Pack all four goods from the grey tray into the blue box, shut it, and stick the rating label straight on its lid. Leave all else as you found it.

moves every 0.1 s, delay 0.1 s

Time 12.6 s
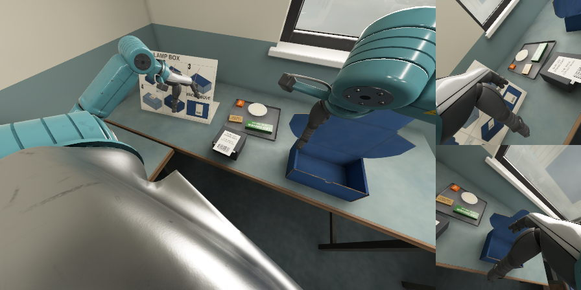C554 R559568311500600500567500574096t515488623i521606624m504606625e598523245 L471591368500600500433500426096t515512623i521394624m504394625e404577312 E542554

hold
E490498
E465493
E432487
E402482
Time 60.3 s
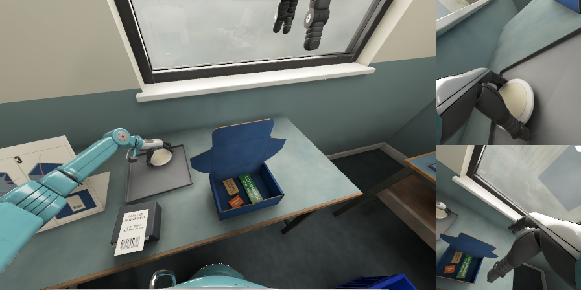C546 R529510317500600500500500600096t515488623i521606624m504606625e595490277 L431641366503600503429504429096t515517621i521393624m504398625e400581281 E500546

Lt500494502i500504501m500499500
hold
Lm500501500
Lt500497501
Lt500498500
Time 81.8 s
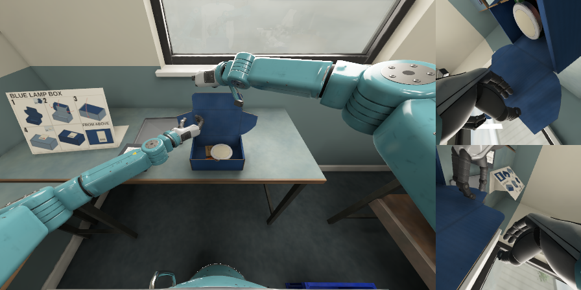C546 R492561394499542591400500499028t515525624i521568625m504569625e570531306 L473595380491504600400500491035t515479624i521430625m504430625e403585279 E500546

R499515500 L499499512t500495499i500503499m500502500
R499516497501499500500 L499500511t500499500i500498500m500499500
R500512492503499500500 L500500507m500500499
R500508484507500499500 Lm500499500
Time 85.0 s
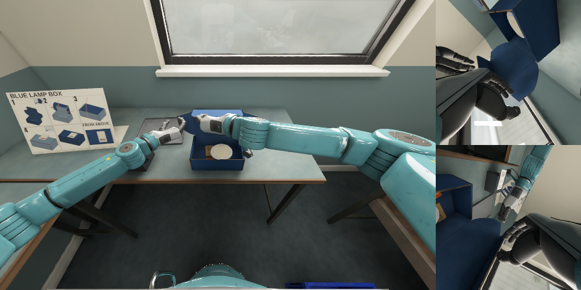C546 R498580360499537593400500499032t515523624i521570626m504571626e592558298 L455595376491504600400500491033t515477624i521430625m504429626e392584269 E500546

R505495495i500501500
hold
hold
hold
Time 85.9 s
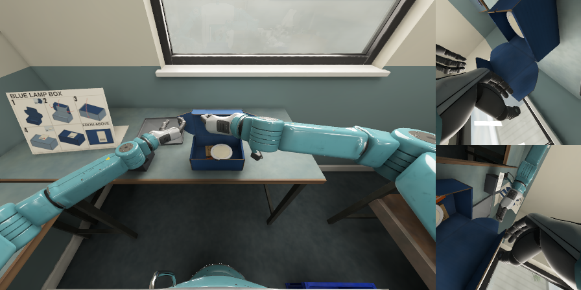C546 R502577356499537593400500499032t515523624i521571626m504571626e597557297 L455595376491504600400500491033t515477624i521430625m504429626e392585269 E500546

hold
Le506510495
hold
Le506510496
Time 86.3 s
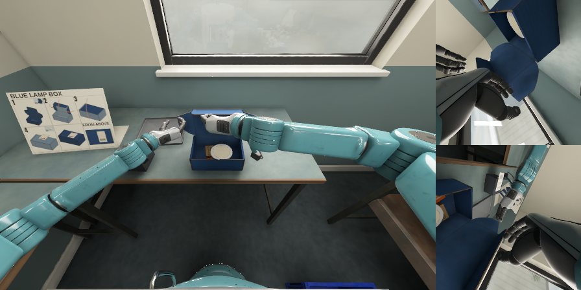C546 R502577356499537593400500499032t515523624i521571626m504571626e597557297 L455595376491504600400500491033t515477624i521430625m504429626e395588267 E500546

hold
Le508510495
hold
Le509511495
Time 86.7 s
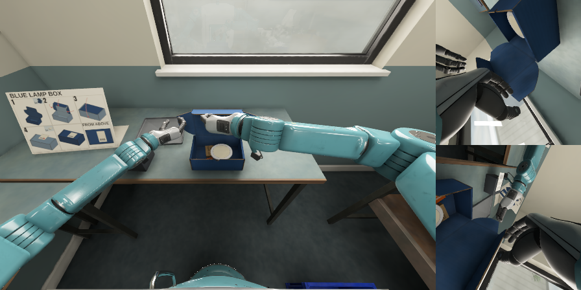C546 R502577356499537593400500499032t515523624i521571626m504571626e597557297 L455595376491504600400500491033t515477624i521430625m504429626e397591266 E500546

Le512513494
Le514514494
Le516514494
Le520517493
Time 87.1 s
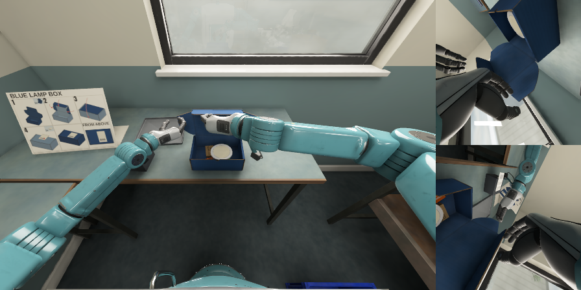C546 R502577356499537593400500499032t515523624i521571626m504571626e597557297 L455595376491504600400500491033t515477624i521430625m504429626e401596263 E500546

Le526520492
Le533522492
Le528516494
hold
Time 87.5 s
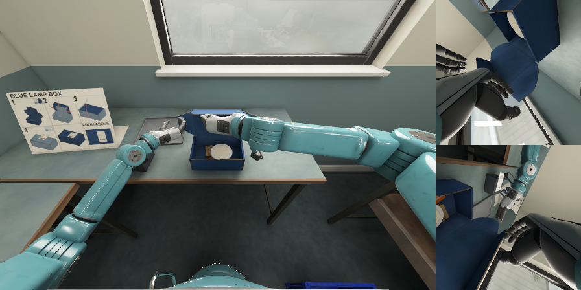C546 R502577356499537593400500499032t515523624i521571626m504571626e597557297 L455595376491504600400500491033t515477624i521430625m504429626e412604260 E500546

hold
hold
hold
R507485502501498491500 L499497504495508503500
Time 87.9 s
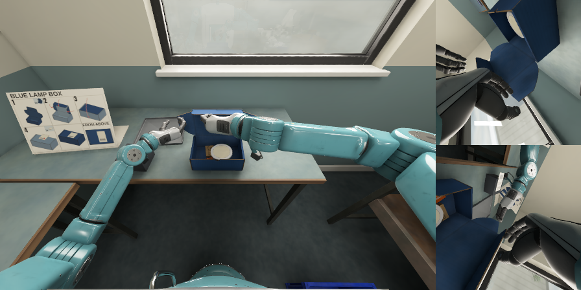C546 R502577356499537593400500499032t515523624i521571626m504571626e597557297 L455595376491504600400500491033t515477624i521430625m504429626e415606260 E500546

R515470503502495481500 L496495509490516507500e472473526
R524467505503494476500 L494495511488520510500e476468533
R531474506502493474500 L497497510487521511500i500499500
R536480507502493474500 L499497510488521512500
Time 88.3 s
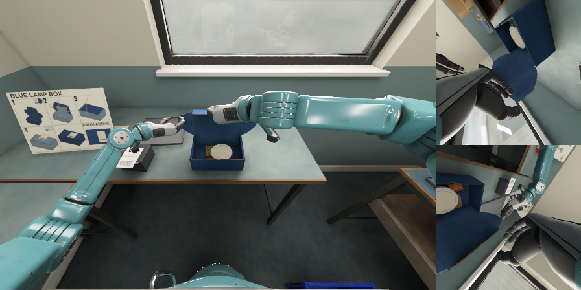C546 R510566357502534594404527492032t515523624i521571626m504571626e600541297 L455594379512517598402489514033t515477624i521430625m504429626e408597268 E500546

R537484507501493474500 L499498510490521512500
R538489507500493473500 L499500510492521513500
R540491508500493472500t500499500 L501500511493521514500t500501500m500499500
R545495510498493473500 L503500512494520515500
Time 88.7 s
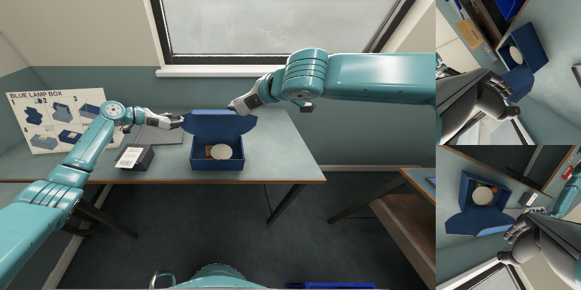C546 R526560361504530595423562484032t515523624i521571626m504571626e605523291 L455594383536535587414476546033t515477624i521429625m504429626e407583284 E500546

R550499511497493475500 L505500511495517514500
R552504512495492479500e513494487 L504501507497510509500
R552510513493493485500e513501489
R550517515491493493500e515512491
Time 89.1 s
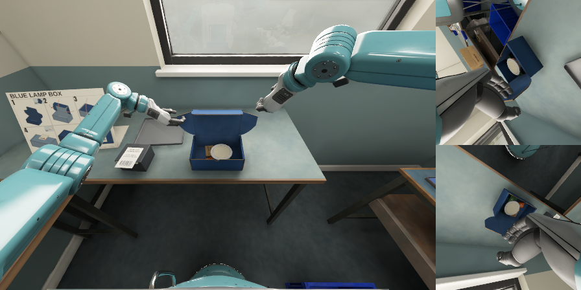C546 R547560365504534594450582472033t515523624i521571626m504571626e609518286 L457595386547545576430467564034t515478624i521429625m504428626e416568297 E500546

R545526516489493501500e513519495 L499501500
R535537518488494508500 L500500500500500501500
R522545518488494514500i500501500m500501500
R503547518489493519500
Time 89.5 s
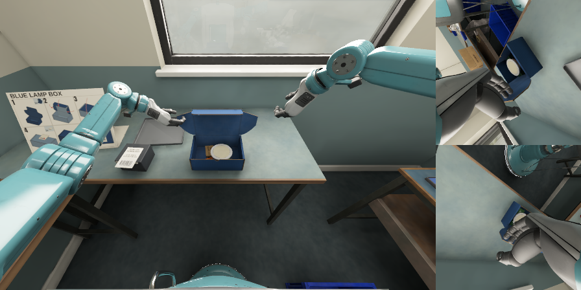C546 R564574372494549587450574455033t515523624i521571626m504571626e614525283 L457595386547546576431466563034t515478624i521429625m504428626e416568297 E500546

R487546519490493522500
R474540519491494522500
R468532520492495521500
R469523520495496515500
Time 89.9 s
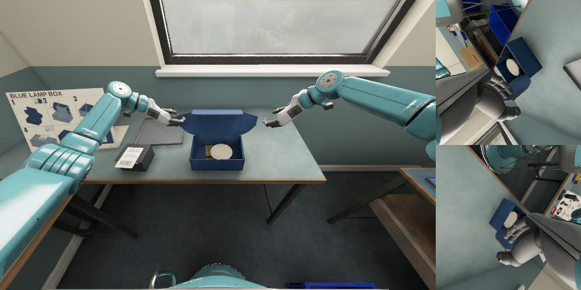C546 R556592380469556577436547440034t515523624i521572626m504571626e608542291 L457595386546546576431466563034t515478624i521429625m504428626e416568297 E500546

R476517519497498509500
R487509512499499504500
L500500500
R501500500
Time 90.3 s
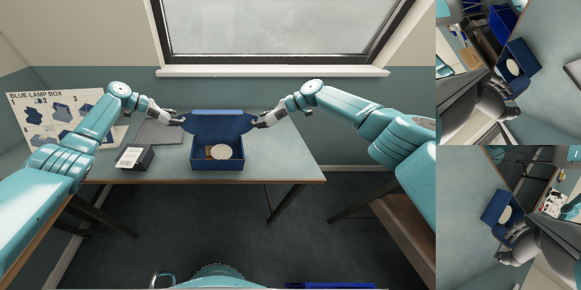C546 R547598386459555573433536435034t515523624i521572626m504571626e594551299 L457595386546546576431466563034t515478624i521429625m504428626e416568297 E500546

hold
hold
Re500506499
Re498513499
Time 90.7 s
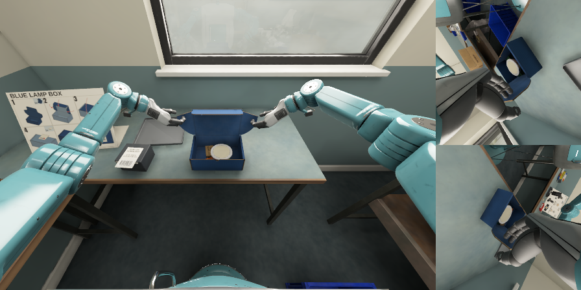C546 R548598386459554573433537436034t515523624i521572626m504571626e594551299 L457595386547546576431466563034t515478624i521429625m504428626e416568297 E500546

Re497515499
Re496514499
Re495514499
Re494514499
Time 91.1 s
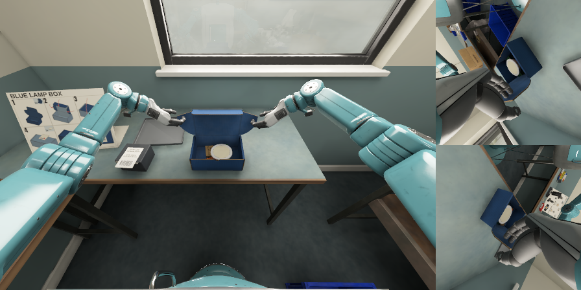C546 R548598386459555573433536436034t515523624i521572626m504571626e593557299 L457595386547546576431466563034t515478624i521429625m504428626e416568297 E500546

Re493514500
Re492513500
Re491513501
Re491512500
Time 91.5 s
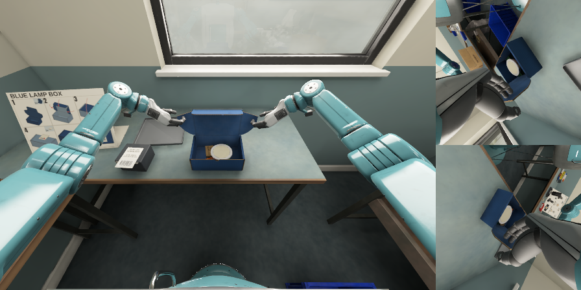C546 R548598386459555573433536436034t515523624i521572626m504571626e590563298 L457595386547546576431466563034t515478624i521429625m504428626e416568297 E500546

Re489511500
Re488510501
Re487509501
Re488508501
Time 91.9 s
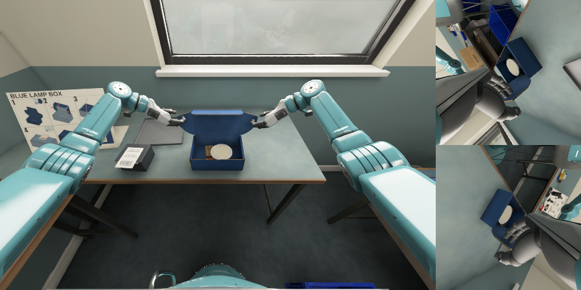C546 R548598386459554573433536436034t515523624i521572626m504571626e585567298 L457595386546546576431466563034t515478624i521429625m504428626e416568297 E500546

hold
hold
hold
R494500500500500501500 L505502500
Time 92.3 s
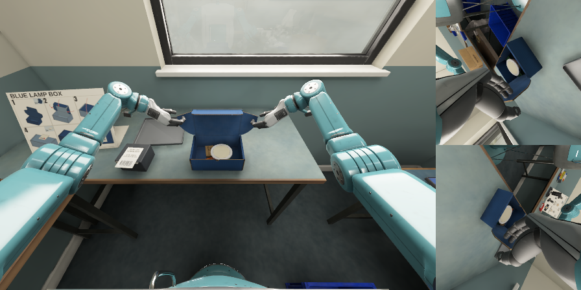C546 R548598386459554573433537436034t515523624i521572626m504571626e582569298 L457595386546546576431466563034t515478624i521429625m504428626e416568297 E500546

R488501500 L509505500499500500500
R485502500 L513506499
R487502498 L513506497
R491502493 L509504493
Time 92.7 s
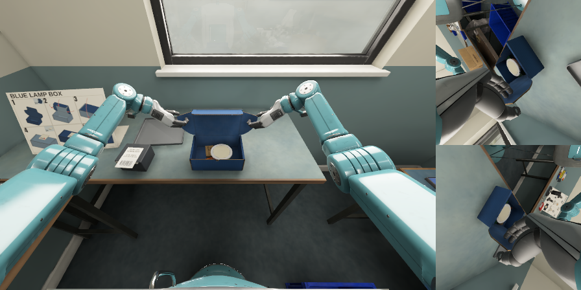C546 R543599386459554573432536436034t515523624i521572626m504571626e581570298 L461597386546547575431466564034t515478624i521429625m504428626e418569297 E500546

R495501487 L504502488
R497500482 L502501483
R497500478500499502500 L502501480t500499500
R495501478500499504500 L504501480500500498500
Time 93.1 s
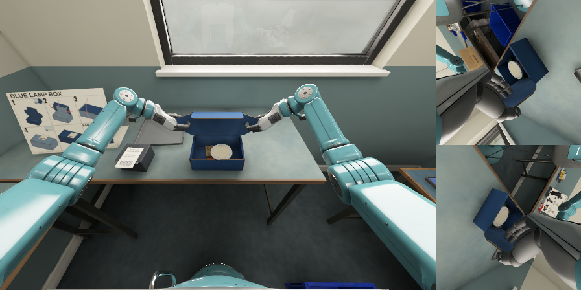C546 R541599380459554573432536436034t515522624i521572626m504571626e583576295 L463598380546547575431466564035t515478624i521429625m504428626e415574294 E500546

R493502481500499507500 L507502481500500495500
R490503485500499511500 L509504485499499492500
R488504488500501513500i500498500m500499500 L510505489499496489500m500501500
R486504492500509513500t500503500i500499500 L512506492499488489500t500494499i500503499m500502499
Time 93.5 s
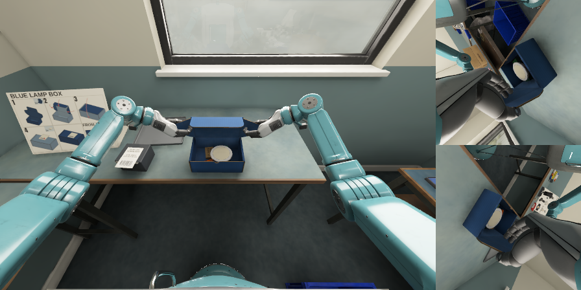C546 R537600372452548573429527435035t515521624i521572626m504571626e586585288 L466599373549543576427473562035t515479624i521429625m504428626e410581287 E500546

R485504494501516512500t500501500i500497500m500497500 L514505493500481489500t501490498i500506499m500504499
R487503495502519511500t500505499i500496499m500498499 L513504495501481489500t501485497i500509498m500505498
R489503497503518510500t501510498i500493498m500497499 L512504497502482490500m500504499e499519479
R488503499503517509500t502516497i499491498m500496499 L512504499502484491500t502487497i500506499m500504499e501517482
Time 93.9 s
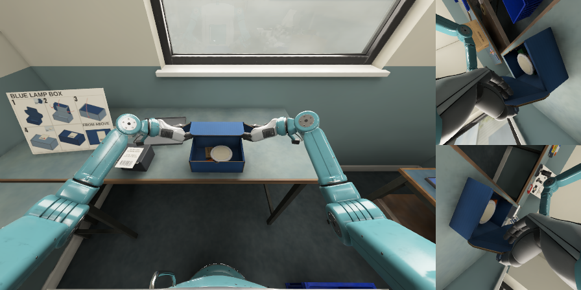C546 R532601370462540584413515454031t515522624i521568625m504569625e584596279 L471600371535536586411485542021t515470623i521436624m504432624e409591278 E500546

R488504500503517508500t502513497i499494498m500497499 L511504499503485492500e506517484
R488504501504517507500t501511498i500495499 L512505499503485493500t502489497i500505499m500504500
R488504500504517507500t501506499i500499500e484516480 L513506499503484493500
R486505501503517506500t502508498i500499500e486513482 L515506499502484494500
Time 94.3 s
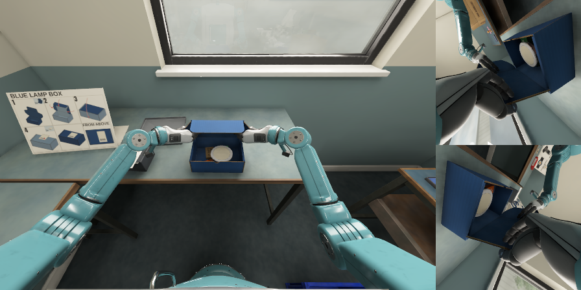C546 R529601371481532593403506477018t514530623i521560623m504566624e578604270 L473601372517529594402494520014t513468622i521442623m505437623e411597271 E500546

R485505501503517505500t502507499i500501500e484511485 L516506499502484496500t504488497
R484505502503517503500t503510498i500499500e477511486 L517506500502484497500
R485504502502517502500t503513497i500498499m500499500e470510488 L515505502501484498500t504490498i500499501m500499500e544520487
R486503503501517501500t504517496i500495499m500496500e464507490 L513504503500483499500t504490498m499500500e543514490
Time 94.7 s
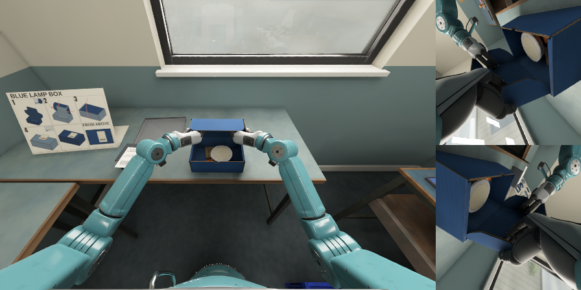C546 R525602372503527596400501503020t513527623i521560623m504565624e572609263 L477601372497526597400500497012t512467622i521443622m505438624e422606265 E500546

R487502503500516500500i500495499m500496500e462504491 L511503503500484500500t504489497i500501500m500501500e540509492
R490502502500510500500t504516496m500497500e474502495 L508501502500490500500t503486496i499505498m500504499e526505496
Rt503513496i500496499m500496499e489501498 Li499505499e511502499
Lm500504499
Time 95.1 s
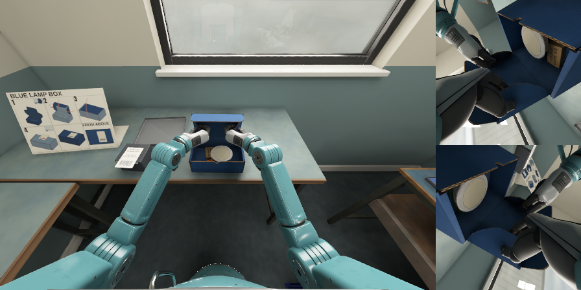C546 R522602372520526594402499521005t515538622i521555622m504561623e559611260 L480602372480526594402500479003t515460621i521444622m504440623e437610262 E500546

Ri500496499m500497500 Lt501492498i500504499
R498500500500500499500t501508498 Li500505499
R498502498502500499500i500495499m500498500e503501497 L501502499502500501500m500501501
R498504496504500499500e508502494 L501504496504500501500m500501501e495502494
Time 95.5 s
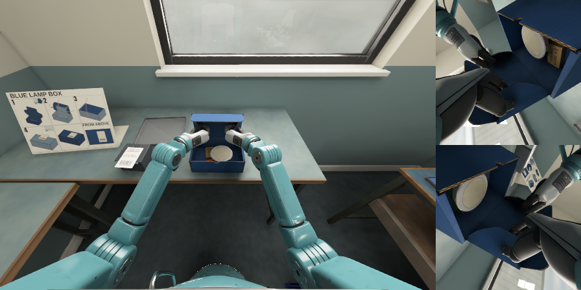C546 R522602372521526594402499522002t515539622i521554623m504558623e558611259 L480602372480526595402501479001t515460622i520445623m504443622e437610262 E500546

R499506493505500498500m500498500e509503491 L501506493505501502500m500502501e492502492
R498507492504500498500i499495499e509504490 L501507492504501502500m500502500e492503491
R498509491504500498500t501509497e507504489 L501509491504500501500e495504488
R499511490505499498500m500499500e505505486 L501511490505500501500
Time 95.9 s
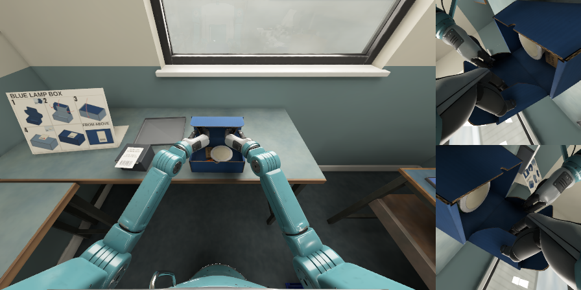C546 R522604369522519596402499522001t515538622i521554623m504556623e561612256 L480604369480519596402500479000t515460622i520445624m504445623e435611258 E500546

R499513489506499498500i500495498e504505484 L501512489506500502500
R499514490506500498500t502510497m500499500e504504485 L501514490506500502500
R499515491505500498500e504503487 L501514490505500501500
R499515491503499498500e503502488 L501515491503500501500
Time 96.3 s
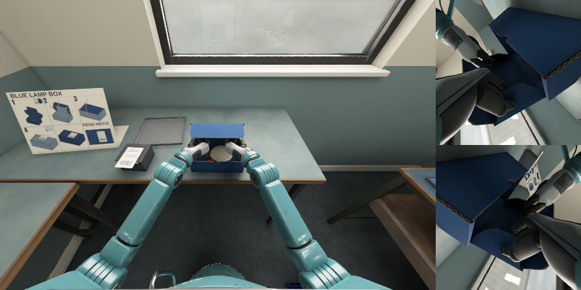C546 R522607365522510597402499522001t515538622i521554624m504555623e563614250 L480608365479510597402501479000t515460622i520445624m504445623e434613252 E500546

R501514492i500494498e504502490 L499514492i500506498
R503513494501500499500e507501493 L496513493501501501500
R505510496500497499500e520499500 L493510495500504501500
R507508498499492499500t501508498i499494498e537494508 L492507496499508501500
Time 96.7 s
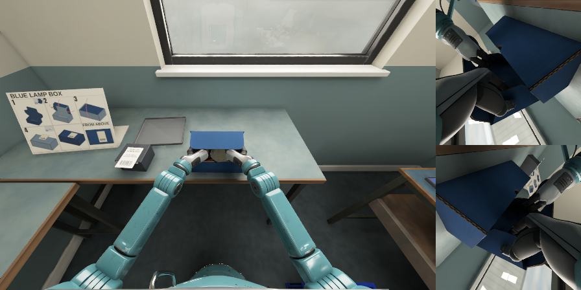C546 R523612361521507598402499521001t515539622i521554624m504554623e565615245 L479613361480507598402501480000t515460622i520445624m504445623e433615247 E500546

R509505499499488499500t500503499i500498499 L491504498499510500500
R511504499499485500500t500499500i500501500 L490503499498512500500t501495499i500503499m500499500
R511504494498487500500m500501500 L492503499498509500500t501495499i500504499
R510505486496491499500 Lt502493498i500505498m500501500
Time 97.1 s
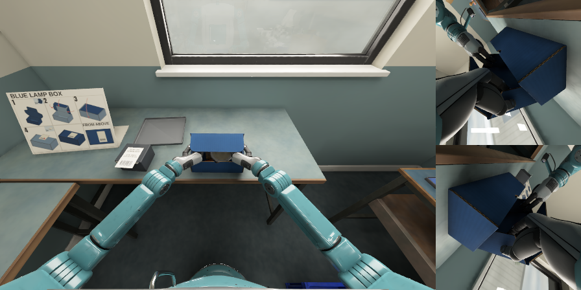C546 R527614360504508600400499504002t515538623i521555624m504554623e585610250 L475614360495508600400500495000t515460622i521445624m504445623e416609251 E500546

R507505475496494499500t501500500i500501500 Lt502492498
R507505468495495500500t500499500i500501500m500502500 Li500505498
R515502474494495500500t500492501i500509501m500509501 Lt502491497i500506498
R525498486493494499500t500497501i500505501m500505501 Lm500502500
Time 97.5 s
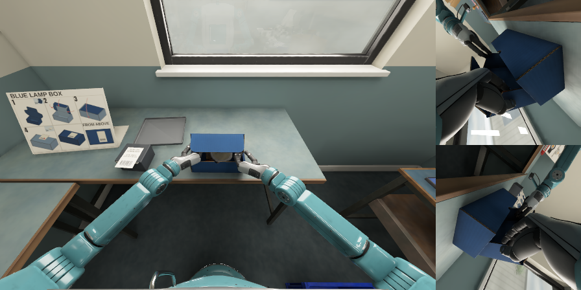C546 R529616349495515599400499495005t515537623i521556624m504557624e599605248 L475614360497509600400501496000t514459623i521445624m504445624e411607253 E500546

R534494496492494499500t500493501i500509501m500509501 L500501501i499507498
R539489500490495499500t500493501i500507500m500507501
R531479505487498498500t500492501i500507500 Lt503491497
R518469510483500498500e520460521 Lt503490497i500507497m500503499
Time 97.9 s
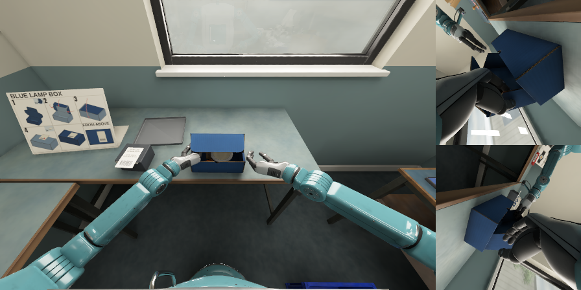C546 R543613346488528595401500487023t515528624i521566625m504567625e619587252 L475614360497509600400501496000t514459623i520446624m504445624e411607253 E500546

R508460517479502498500e507469528
R504454523476503497500
R500460526476503498500
R494471528476503498500
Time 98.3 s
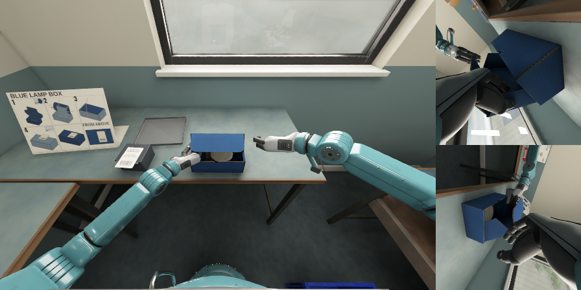C546 R547597354492556582400500491029t515525625i521569625m504569625e623572263 L475614360496509600400501496000t514459623i521446624m504445624e411607253 E500546

R481481530476503498500
R467487532476503499500
R459492531478503499500 L500501501
R456496528482503499500
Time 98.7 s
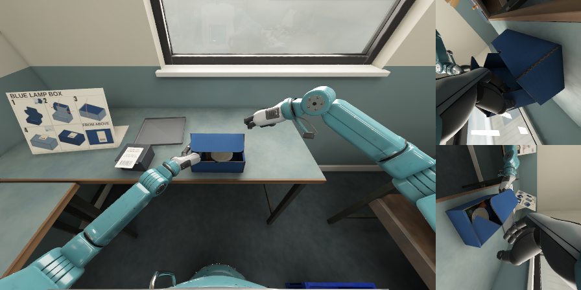C546 R537590366496582558400499495029t515525625i521569625m504569625e609567285 L475614360496509600400501496000t514459623i521446624m504445624e411607253 E500546

R453507525485503499500
R451519523487503499500
R456526519490503500500
R466528514494502500500
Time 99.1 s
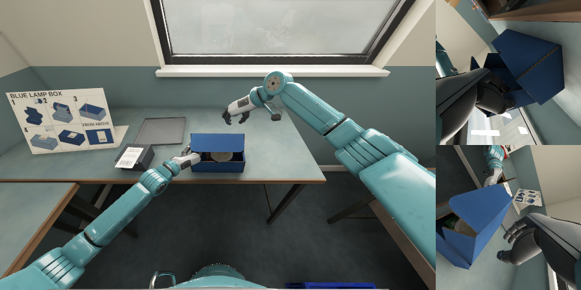C546 R517595375499593538400500499029t515525625i521569625m504569625e583562301 L475614360496509600400501496000t514459623i521446624m504445624e411607253 E500546

R482524507497502500500
R494518500
R500513492 Lt504489496i499507497m500502499
R501509487
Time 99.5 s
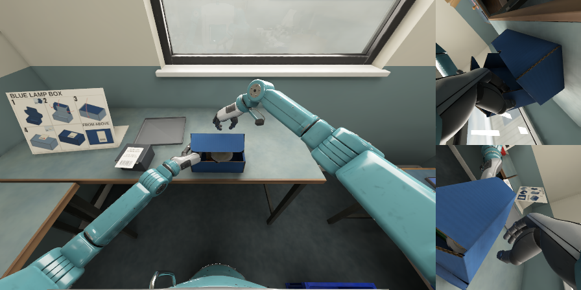C546 R510603376500594533400500501029t515525625i521569625m504569625e571563303 L475614360496509600400501496000t514460623i521446624m504445624e411607253 E500546

R501506489
hold
hold
hold
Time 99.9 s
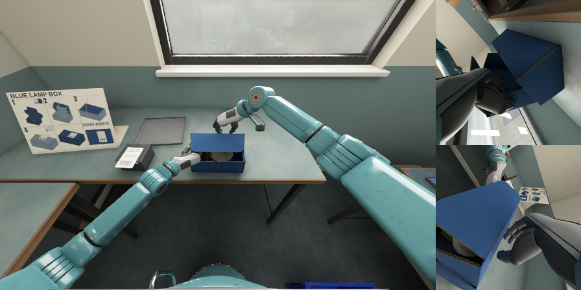C546 R510605373500594534400500501029t515525625i521569625m504569625e575566302 L475614360497509600400501496000t515459623i520446624m504445624e411607253 E500546

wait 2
R500500501
hold
R500500501
hold
Lm500501500
Lt503490497i500506498
R500500500 L501501501500502500500t501496499i500503499
R501500498 L501501501500503500500t500501500i500499500m500500499
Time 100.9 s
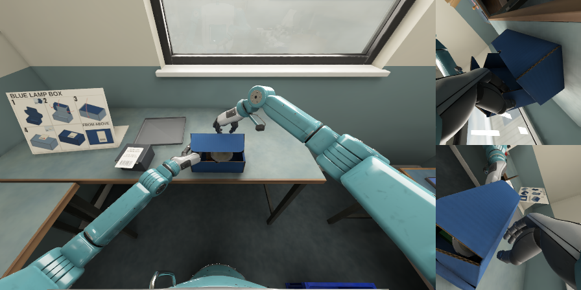C546 R510605373500594534400499501029t515525625i521569625m504569625e575566302 L475614360497509600400501497000t514459623i520446624m504445625e411607253 E500546

L500501501500503500500t500501500m500499500
Lt500499500i500501500m500501500
L500501495499501501500t501499500i500500499m500499500
L500502487498501500500t501500500i500499500
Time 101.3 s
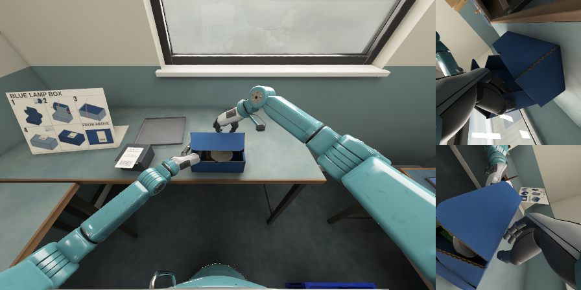C546 R511605372500594534400499501029t515525625i521569625m504569625e576566301 L475614360500509600400500500002t514462624i520445624m504445625e408605255 E500546

L501504475496500500500t501506499i500492500m500492500
L502505464495500500500t501503500i500496501m500497501
L506502458494500500500t501509500i500492501m500493501
L510499458495500500500t501505501i501497501m500497501
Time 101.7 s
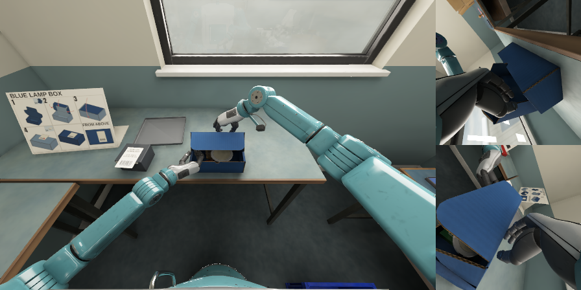C546 R511605373500594534400499501029t515525625i521569625m504569625e576566301 L476616348501516599400500501011t515466624i520440625m504440625e407606247 E500546

L514495464496500500500t500509500i501492500m500492500
L518493471495500500500t500506500i501494500m500493500
R500501499 L522486483494500500500e523511491
R500502498e503498500 L524479495493500500500
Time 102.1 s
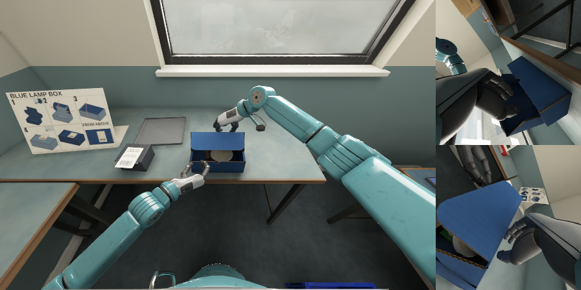C546 R511605373500594534400499501029t515525625i521569625m504569625e576566301 L482614333501523597400500501027t515474624i521432625m504432625e410610234 E500546

R500504497 L524473502492500500500
R500504496 L523472504492500500500
R500505495 L518481507495500500500
R500505495i501500501 L513492511498500500500
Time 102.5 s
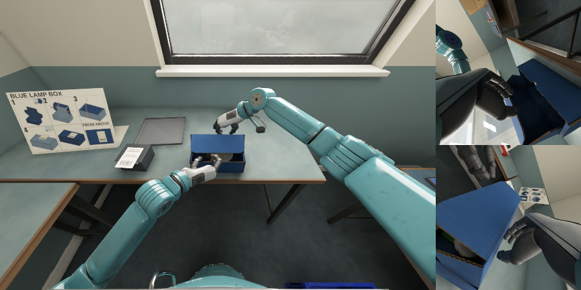C546 R511606371500594534400499501029t515525625i521569625m504569625e577566301 L492604334501533594400500501029t515475624i521431625m504431625e422613241 E500546

L508501517
R500503498 L506505522
L504508520
R500502499 L502509515
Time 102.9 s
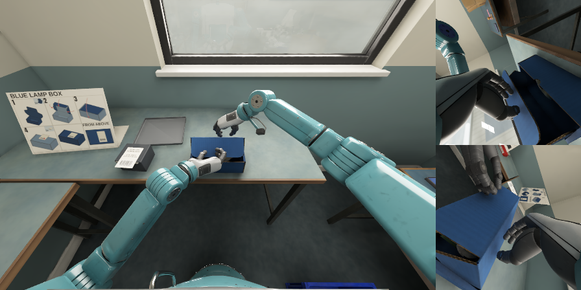C546 R511607370500594534400499501029t515525625i521569626m504569625e578567301 L496604341501534594400500501029t515475624i521431625m504431625e427613248 E500546

Ri501501500 L500511511i500499501
R500502499 L499511510
R500502499i501501499 L499511510
R500502499 L500510510i499498500
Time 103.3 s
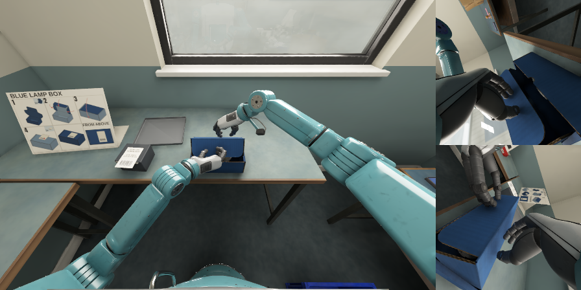C546 R511607370500594534400499501029t515524625i521569626m504569625e578567301 L496609346501534594400500501029t515475624i521431626m504431625e427612251 E500546

R500502499 L500508509
R500502498 L500507507
R500502497 L499508505i501500500
R500503497 L499509503i501501500
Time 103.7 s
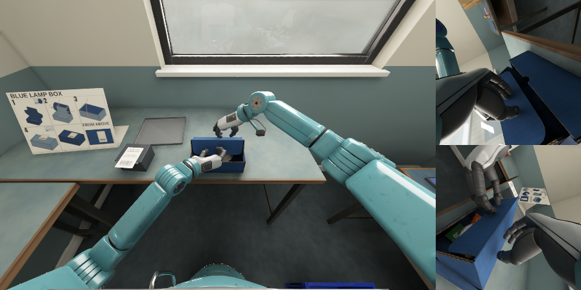C546 R511608370500594534400499501030t515524625i522570625m504569625e578568300 L496612349501534594400500501030t515475624i520430626m504431624e427612253 E500546

R500505497 L500510501m501499501
R500505496i500500501 L500510499
R500506496 L500508498m501498502
R499506496 L499506497
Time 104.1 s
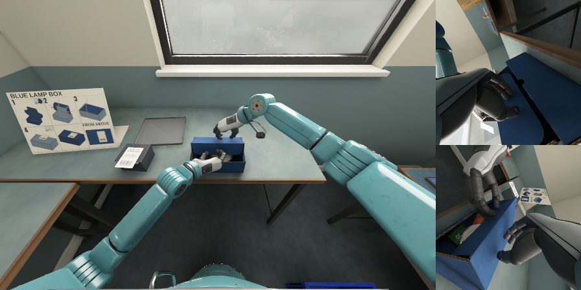C546 R511609368500594534400499501030t515524625i521570625m504569625e579569300 L496615349501534594400500501029t515475624i521431626m505432624e426612252 E500546

R499506496 L499505497m500497502
R500507497 L500504497
R500508496i501501500 L500502496m499497501
R500508496 L500501495
